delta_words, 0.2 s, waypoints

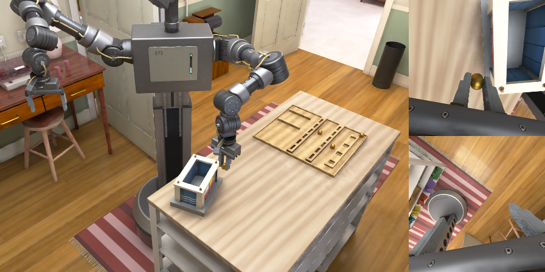R -587 804 1211, 0 100 0, -99 0 -13, 110. L 110 976 1088, 0 100 0, -76 0 65, 21. Base. Camera 1141, 2 61 79, 100 -3 0

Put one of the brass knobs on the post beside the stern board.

R right 0 L left 29 up 6 near 29 tipaway 0 close 21 B500500500
